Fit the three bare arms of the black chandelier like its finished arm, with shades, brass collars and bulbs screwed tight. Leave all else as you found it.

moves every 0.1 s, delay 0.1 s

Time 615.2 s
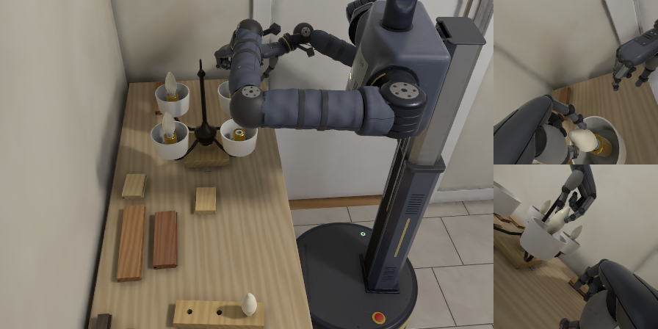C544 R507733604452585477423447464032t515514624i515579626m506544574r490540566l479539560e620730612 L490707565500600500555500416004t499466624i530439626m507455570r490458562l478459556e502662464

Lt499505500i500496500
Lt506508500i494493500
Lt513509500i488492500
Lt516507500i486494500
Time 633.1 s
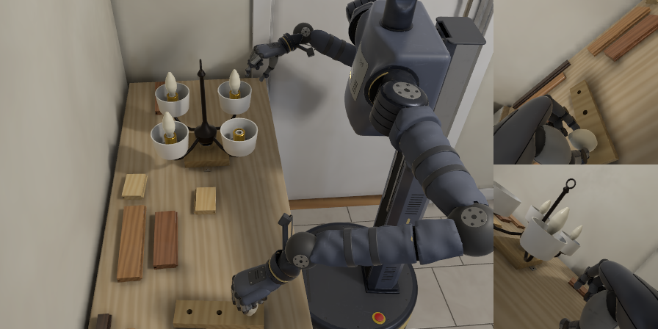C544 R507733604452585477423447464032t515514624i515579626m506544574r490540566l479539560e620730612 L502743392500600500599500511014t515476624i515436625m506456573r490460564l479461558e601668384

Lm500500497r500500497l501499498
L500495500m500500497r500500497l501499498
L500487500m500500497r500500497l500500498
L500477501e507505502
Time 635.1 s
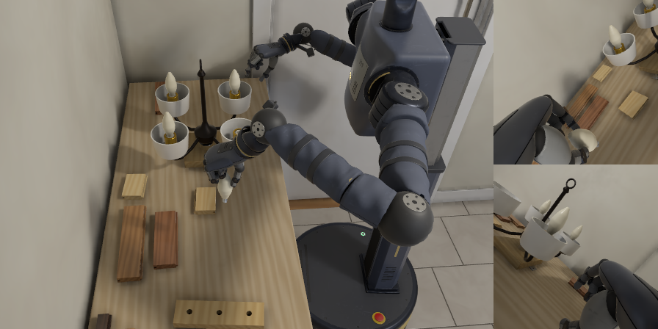C544 R507733604452585477423447464032t515514624i515579626m506544574r490540566l479539560e620730612 L486700451500600500596500471015t515475624i515436625m506455563r490457556l478458551e561658386

L498496554501507500500
L502497554501508500500
L505497553500509500500
L509496553500509501500
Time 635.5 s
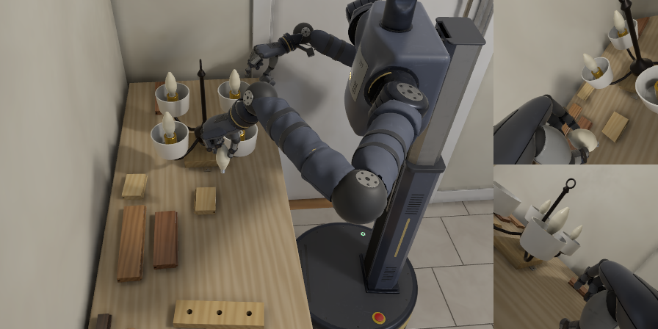C544 R507733604452585477423447464032t515514624i515579626m506544574r490540566l479539560e620731612 L485698475501600500592499460015t515475624i515436625m506455563r490457556l478458551e542653394

L512497553501508500500e464488528
L513497552501508500500e465488532
L513497551500509500500e467489532
L512500547500510500500e471491532
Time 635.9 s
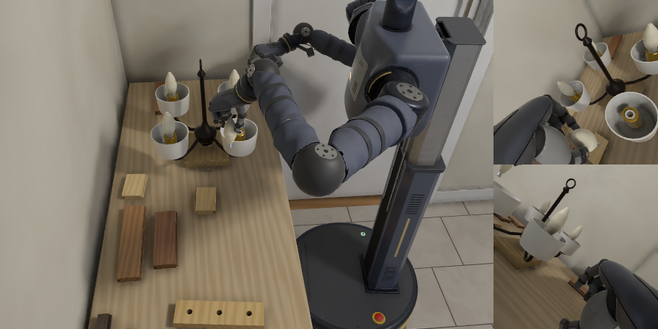C544 R507733604452585477423447464032t515514624i515579626m506544574r490540566l479539560e620730612 L490697498500600500586500448015t515475624i515436625m506455563r490457556l478458551e526648408

L510502541501509500500e476496530
L508505530501507500500
L505507518500506500500
L503507508500504500500
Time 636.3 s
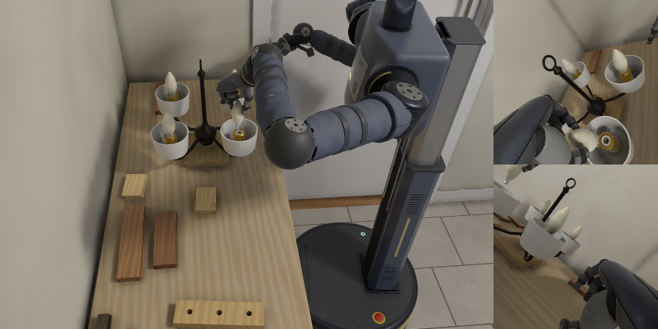C544 R507733604452585477423447464032t515514624i515579626m506544574r490540566l479539560e620730612 L494699514500600500579499438015t515475624i515436625m506455563r490457556l478458551e518647418

hold
hold
hold
hold
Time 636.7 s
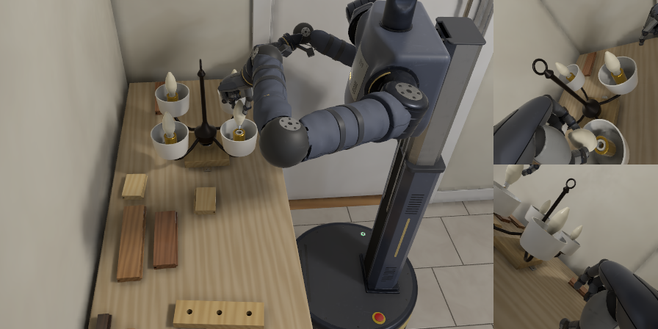C544 R507733604452585477423447464032t515514624i515579626m506544574r490540566l479539560e620730612 L494700515500600500577499436015t515475624i515436625m506455563r490457556l478458551e518648419

L500501500
L500503501
L500505501
L500506500
L500506500
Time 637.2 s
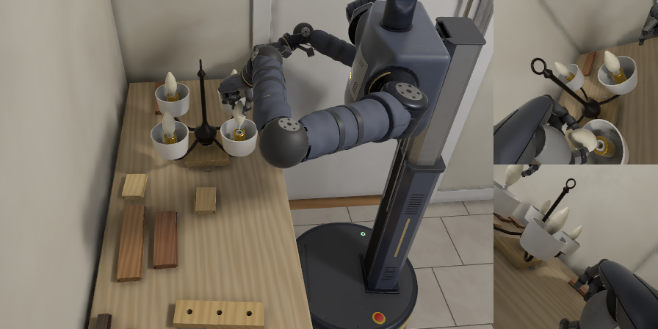C544 R507733604452585477423447464032t515514624i515579626m506544574r490540566l479539560e620730612 L494702516501600500577499436015t515475624i515436625m506455563r490457556l478458551e517649419

L500506500
L500505500
L500505500
L500506500
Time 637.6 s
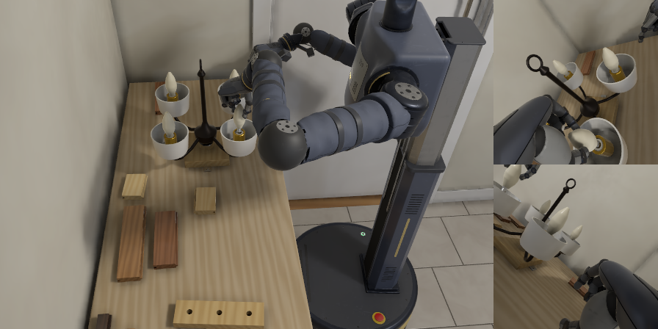C544 R507733604452585477423447464032t515514624i515579626m506544574r490540566l479539560e620730612 L494704516500600500577499436015t515475624i515436625m506455563r490457556l478458551e517650419

L499506501
L499505501
L499505501
L500504500
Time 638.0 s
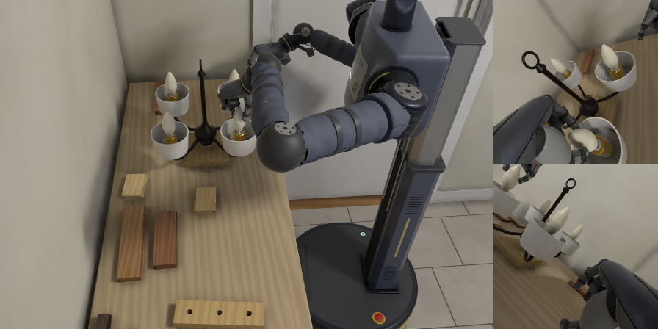C544 R507733604452585477423447464032t515514624i515579626m506544574r490540566l479539560e620730612 L494706516501600500577499436014t515475624i515436626m506455563r490457556l478458551e516652419

L500500500
hold
hold
hold
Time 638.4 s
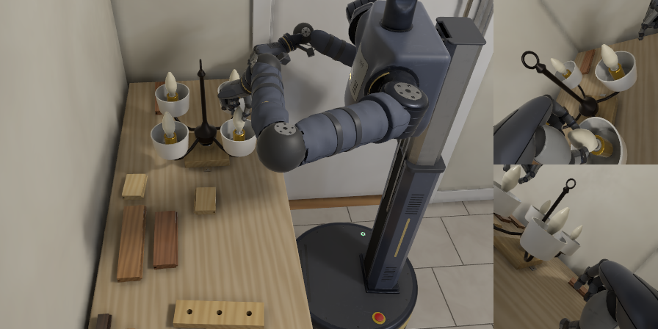C544 R507733604452585477423447464032t515514624i515579626m506544574r490540566l479539560e620730612 L494706516501600500577499436014t514475624i515435626m506455563r490457556l478458551e516652419

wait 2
L500500500
Lt500498499i500502499m500500502r500500501l500500501
Lt500505500i500495500r500501502l500501502
Lm500500503r500501503
Lm500500503l501501502
Lr500500502l501500502
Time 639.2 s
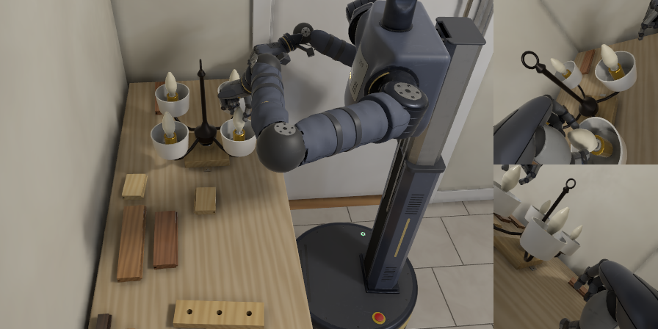C544 R507733604452585477423447464032t515514624i515579626m506544574r490540566l479539560e620730612 L494706516501600500577499436021t514479624i515431626m506455566r490458558l478459553e516652419

hold
Lt500497500i500503500m500500501r500500501
Lt501490499i501510499m500500501r500500501l500500501
Lt501483497i502517496m500500502
Lt501482496i502518495
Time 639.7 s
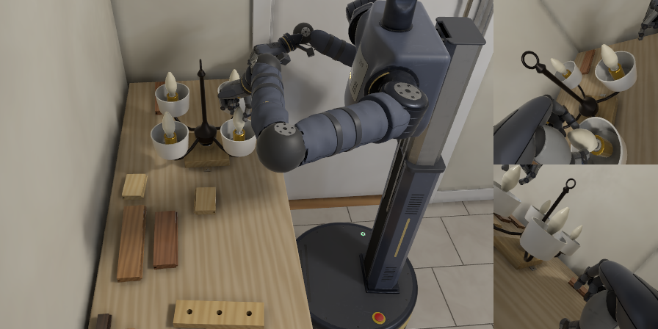C544 R507733604452585477423447464032t515514624i515579626m506544574r490540566l479539560e620730612 L494706516500600500577499436016t515476624i515435626m507455567r490458560l478459555e516652419

Lt497483496i503517495
Lt497483496r500500501
Lt497482496i505517495l501500501
Lt498481496i504518495
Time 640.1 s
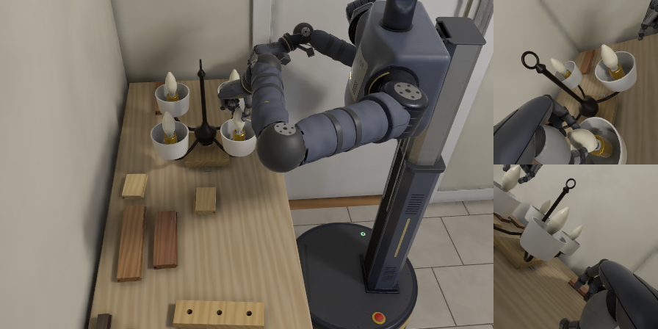C544 R507733604452585477423447464032t515514624i515579626m506544574r490540566l479539560e620730612 L494706516501600500577499436014t511474624i517436626m507455569r490458561l478459555e516652419

Lt499480496i504518494
Lt500480496i501519494
Lt502480497i500519494
Lt504480497
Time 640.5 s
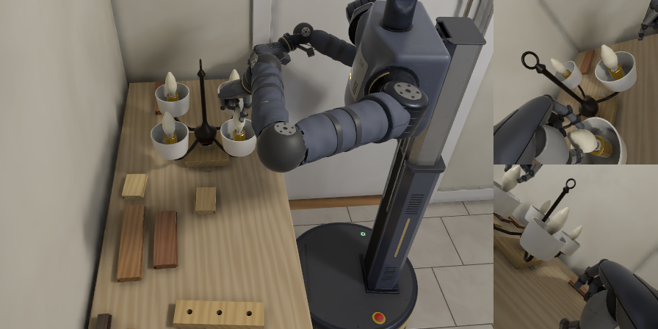C544 R507733604452585477423447464032t515514624i515579626m506544574r490540566l479539560e620730612 L494706516500600500577500436009t503471624i525439626m507455569r490458561l479459556e516652419

Li496518494
Lt497500500i503500500
Lt495502500i504498500
Lt497504500i502496500
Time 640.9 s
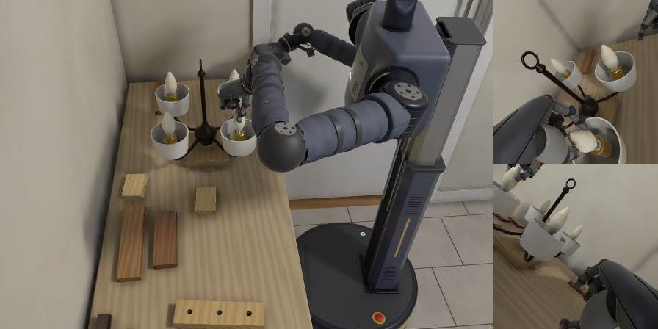C544 R507733604452585477423447464032t515514624i515579626m506544574r490540566l479539560e620730612 L494706516500600500577500436005t499468624i531441626m507455569r490458561l479459556e516652419

Lt503507500i496494500
Lt511509500i489492500m500500501
L501500500t516508500i486493500
Lt513504500i488497500
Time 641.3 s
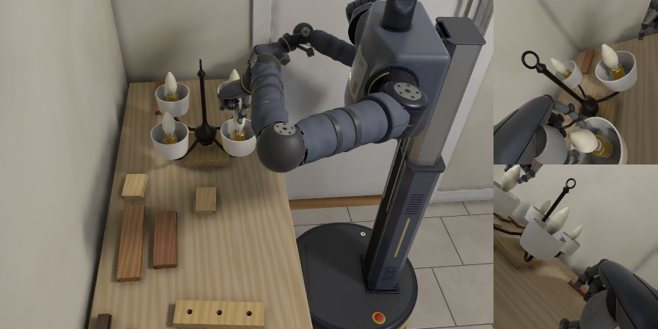C544 R507733604452585477423447464032t515514624i515579626m506544574r490540566l479539560e620730612 L494706516500600500577499436016t504476624i524434626m506455569r490458561l479459556e516652419

Lt508495499i494505499
Lt504486498i499514497
Lt502482496i501518495
Lt498483496i502517495
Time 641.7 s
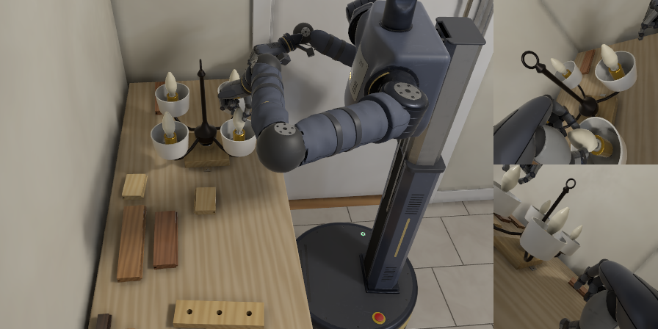C544 R507733604452585477423447464032t515514624i515579626m506544574r490540566l479539560e620730612 L494706516500600500577499436015t514475624i516435625m507455570r490458561l479459556e516652419

Li503517495
Lt497483496i504517495
Lt498482496i504518495
Lt498481496i504518494
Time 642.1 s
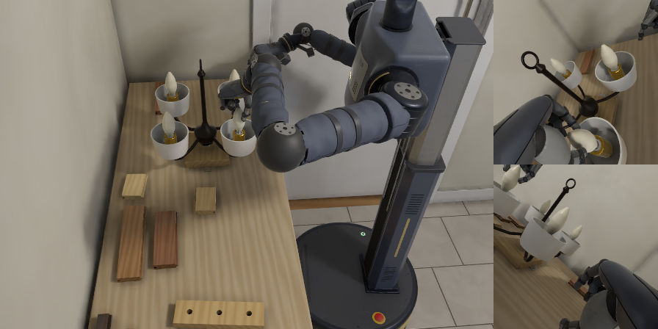C544 R507733604452585477423447464032t515514624i515579626m506544574r490540566l479539560e620730612 L494706516500600500577500436014t510474624i517436626m507455570r490458561l479459556e516652419

Lt499480496i503518494
Lt501480497i502519495
Lt503480497
Lt505481497i498519494
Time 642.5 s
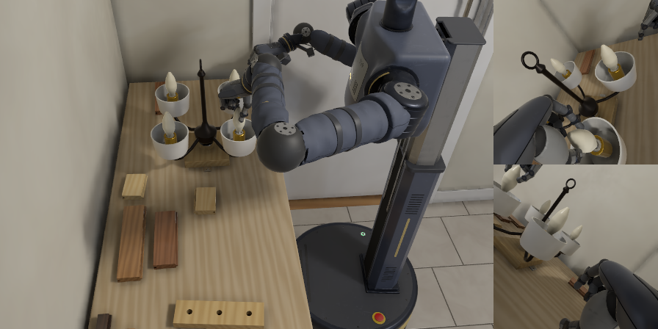C544 R507733604452585477423447464032t515514624i515579626m506544574r490540566l479539560e620730612 L494706516500600500577500436008t502470624i526439626m507455570r490458561l479459556e516652419

Lt497498500i504503499
Lt496501500i505499499
Lt496503501
Lt501505500i499495500
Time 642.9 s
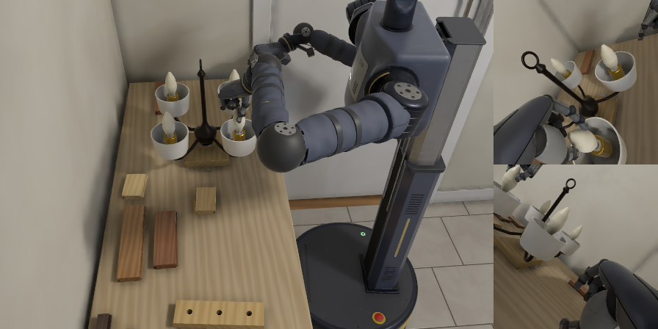C544 R507733604452585477423447464032t515514624i515579626m506544574r490540566l479539560e620730612 L494706516500600500577500436006t498469624i532441625m507455570r490458561l479459556e516652419

Lt508508500i492492500
L500500500t515509499i486492500
Lt515507499i486494500
Lt510499500i491502500
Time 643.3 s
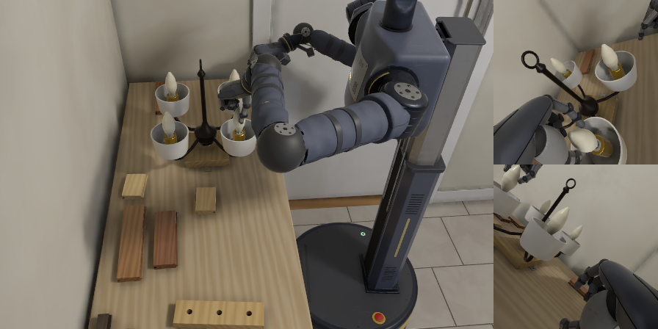C544 R507733604452585477423447464032t515514624i515579626m506544574r490540566l479539560e620730612 L494706516500600500577499436018t508477624i522432625m507455570r490458561l479459556e516652419

Lt505490498i497511498
Lt502482497i501518496
Lt498483496i502518495
Lt498483496
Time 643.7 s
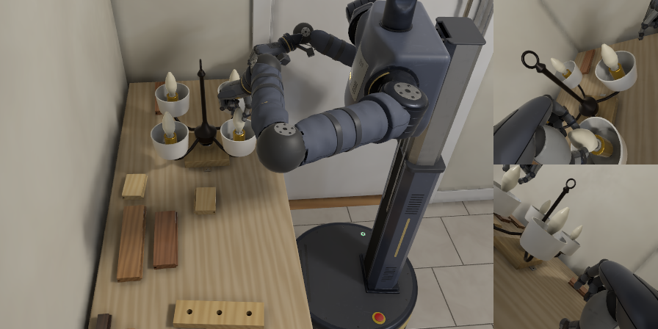C544 R507733604452585477423447464032t515514624i515579626m506544574r490540566l479539560e620730612 L494706516500600500577499436014t514475624i516435625m507455570r490458561l479459556e516652419

Lt498483496i504517495
Lt498482496
Lt498481496i504518495
Lt500480496i503518494
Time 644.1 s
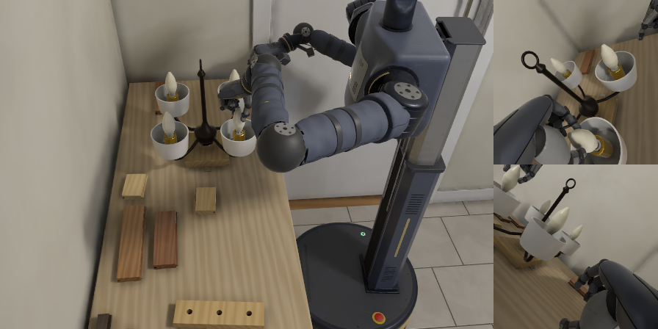C544 R507733604452585477423447464032t515514624i515579626m506544574r490540566l479539560e620730612 L494706516500600500577500436013t509474624i519436626m507455570r490458561l479459556e516652419

Lt501480497
Lt502480497i500519494
Lt504480497
Lt497497500i504504500
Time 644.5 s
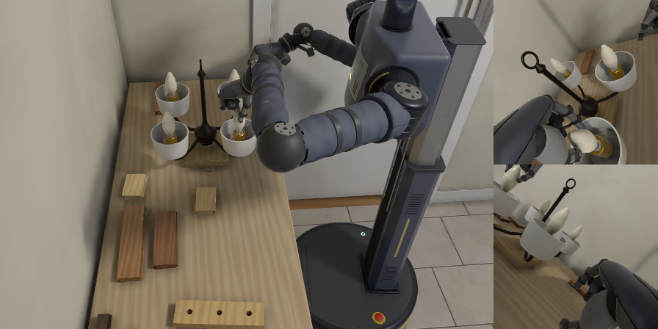C544 R507733604452585477423447464032t515514624i515579626m506544574r490540566l479539560e620730612 L494706516500600500577500436007t501469624i526439626m507455570r490458561l479459556e516652419

Lt497501500i505501500
Lt496502500i505499500
Lt498504500i501497500
Lt505507500i495493500
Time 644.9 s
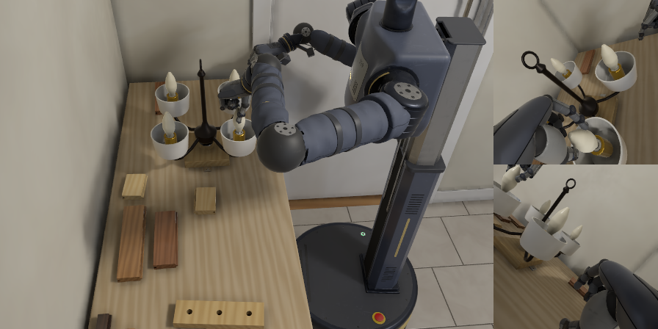C544 R507733604452585477423447464032t515514624i515579626m506544574r490540566l479539560e620730612 L494706516500600500577499436007t497469624i532440626m507455570r490458561l479459556e516652419

Lt512509500i488492500
Lt516507500i485493500
Lt512502500i489499500
Lt507493499i495507498
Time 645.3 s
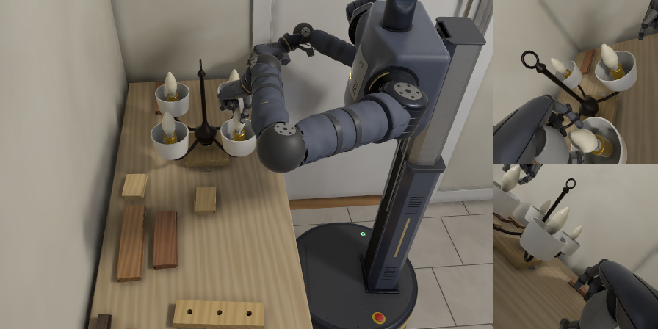C544 R507733604452585477423447464032t515514624i515579626m506544574r490540566l479539560e620730612 L494706516500600500577499436020t510478624i519431626m507455570r490458561l479459556e516652419

Lt503485497i500516496
Lt502482496i502518495
Lt498483496
Li503517495
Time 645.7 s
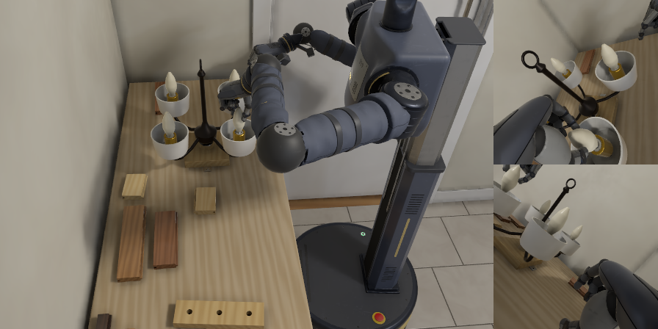C544 R507733604452585477423447464032t515514624i515579626m506544574r490540566l479539560e620730612 L494706516500600500577499436014t514475624i515436625m507455570r490458561l479459556e516652419

Lt498483496i504517495
Lt498482496i504518495
Lt499481496i504518494
Lt500480496i503518494
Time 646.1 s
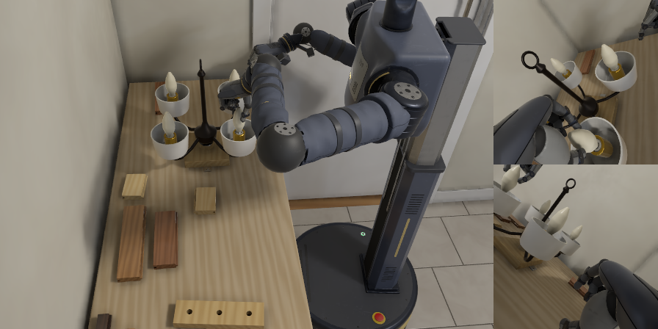C544 R507733604452585477423447464032t515514624i515579626m506544574r490540566l479539560e620730612 L494706516500600500577500436012t508473624i520437626m507455570r490458561l479459556e516652419

Lt502480497i501519494
Lt503480497
Li496518495
Lt497500500i503501500
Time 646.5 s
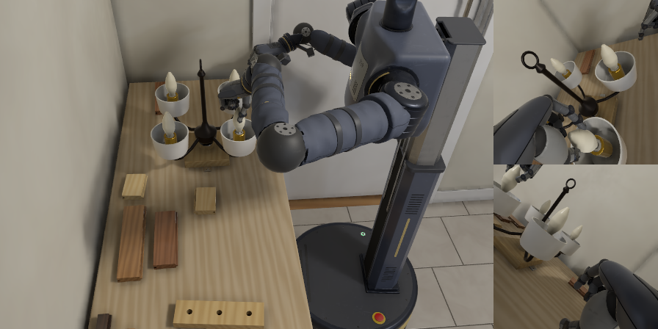C544 R507733604452585477423447464032t515514624i515579626m506544574r490540566l479539560e620730612 L494706516500600500577500436005t500468624i528441626m507455570r490458561l479459556e516652419

Lt496503501i505499500
Lt497504501i503497500
L500501500t502506500i498494500
Lt510508500i491492500
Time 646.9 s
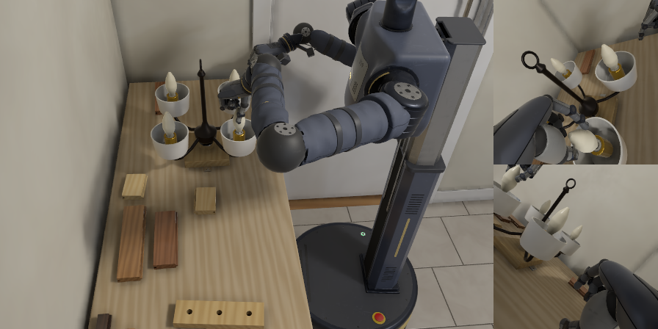C544 R507733604452585477423447464032t515514624i515579626m506544574r490540566l479539560e620730612 L494706516500600500577499436008t496470624i533440626m507455570r490458561l479459556e516652419

Lt515508500i485492500
Lt514505500i486496500
Lt509497499i492503499
Lt504488497i498512497
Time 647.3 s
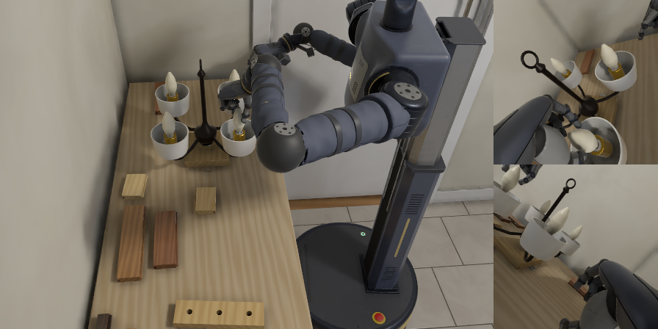C544 R507733604452585477423447464032t515514624i515579626m506544574r490540566l479539560e620730612 L494707516500600500577499436019t512478625i517432626m507455570r490458561l479459556e516652419

Lt502482496i501518496
Lt498483496i502518495
Lt498483496i503517495
Lt498483496i504517495
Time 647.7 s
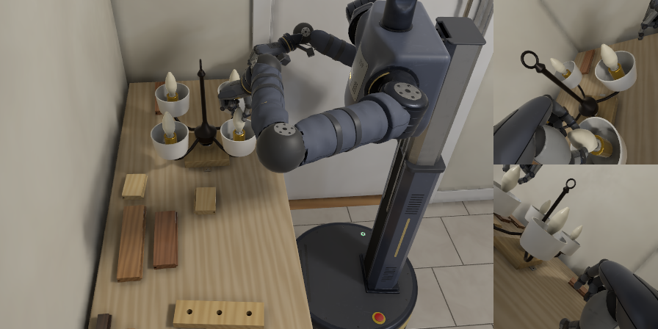C544 R507733604452585477423447464032t515514624i515579626m506544574r490540566l479539560e620730612 L494707516500600500577500436014t513475624i515436626m507455570r490458561l479459556e516652419

Lt499482496i505517495
Lt499481496i505518494
Lt499480496
Lt501480497i501518494
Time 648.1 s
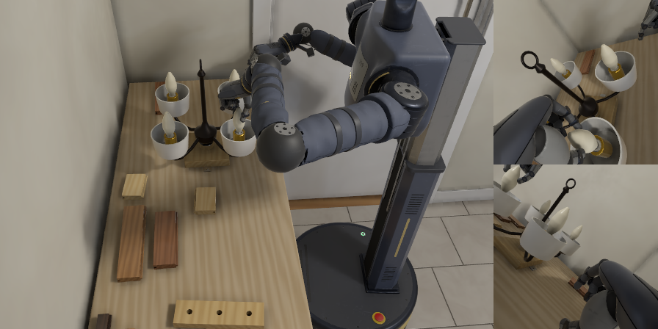C544 R507733604452585477423447464032t515514624i515579626m506544574r490540566l479539560e620730612 L494707516500600500577500436011t506473624i522437626m507455570r490458561l479459556e516652419

Lt503480497i499518494
Li498518495
Lt497498500i503503500
Lt496501500i504499500
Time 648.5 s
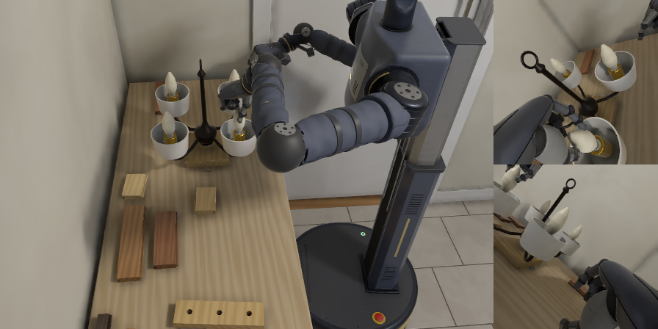C544 R507733604452585477423447464032t515514624i515579626m506544574r490540566l479539560e620730612 L494707516500600500577500436004t500468624i529442626m507455570r490458561l479459556e516652419

Lt496503501i504498500
Lt500504500i500496500
Lt507507500i494493500
Lt514508500i487492500
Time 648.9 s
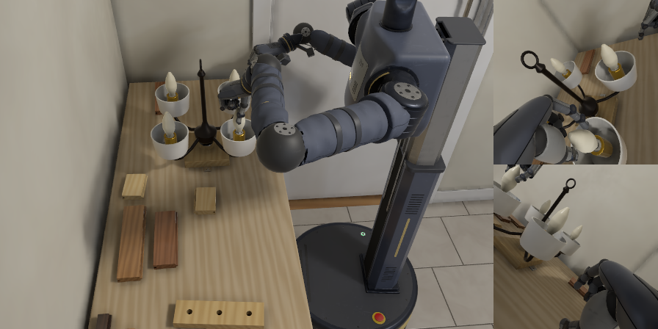C544 R507733604452585477423447464032t515514624i515579626m506544574r490540566l479539560e620730612 L494707516500600500577499436009t497471624i532439626m507455570r490458561l479459556e516652419

Lt515507500i485493500
Lt511501499i490499499
Lt506492498i496509498
Lt503484497i500517497
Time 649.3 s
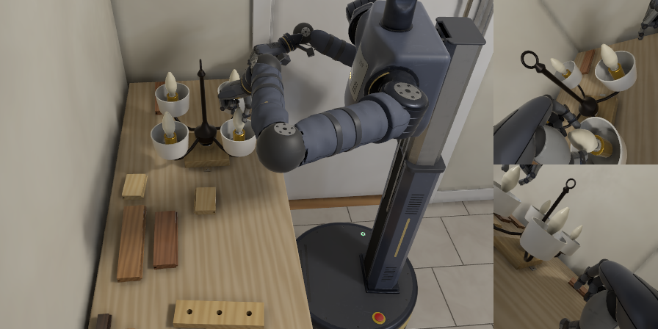C544 R507733604452585477423447464032t515514624i515579626m506544574r490540566l479539560e620730612 L494707516500600500577499436018t514477624i516432625m507455570r490458561l479459556e516652419

Lt502482496i502517496
Lt498483496i503517495
hold
Lt497482496i503517495
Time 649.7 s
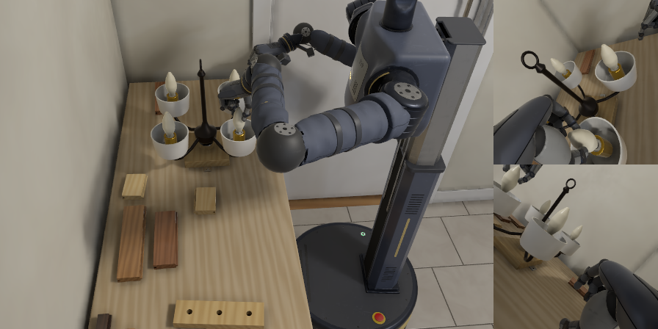C544 R507733604452585477423447464032t515514624i515579626m506544574r490540566l479539560e620730612 L494706516500600500577500436014t513474624i517436626m507455570r490458561l479459556e516652419

Lt498481496i503517494
Lt499480496i504518494
Lt500480496
Lt502480497i501518495
